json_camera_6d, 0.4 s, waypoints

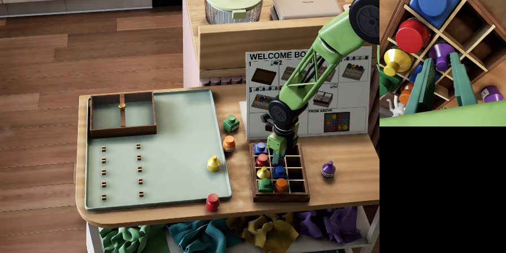R 285 106 1820, 0 69 72, 61 -57 55, 24. Base. Camera 1436, 0 -69 -72
{"arm": {"position": [0.285, 0.106, 1.820], "rotation": [-0.794, -0.439, 0.420, 0.607, -0.573, 0.550], "gripper": 0.024}, "base": [0.000, 0.000, 0.000]}

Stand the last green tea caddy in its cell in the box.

{"arm": {"position": [0.284, 0.106, 1.821], "rotation": [-0.794, -0.440, 0.419, 0.607, -0.573, 0.550], "gripper": 0.024}, "base": [0.000, 0.000, 0.000]}
